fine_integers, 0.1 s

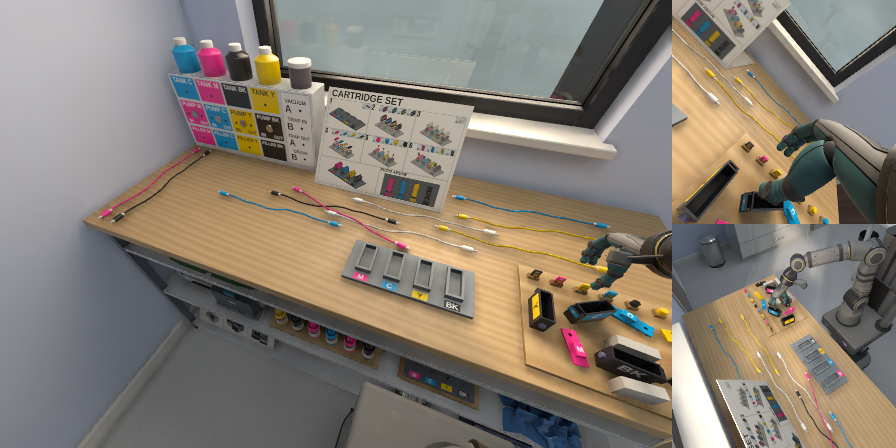R 436 -151 151, 1 0 -100, 100 -4 1, 45, tips 13 9 105, 20 66 106, 5 68 105. Base. Camera 15 187 552, 65 25 -72, 36 -93 0
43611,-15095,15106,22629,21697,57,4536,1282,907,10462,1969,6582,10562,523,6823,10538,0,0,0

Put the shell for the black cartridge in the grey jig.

38043,-20426,14063,23145,21244,-29,4028,1281,1217,10411,1968,6466,10561,523,6675,10538,2,5,0
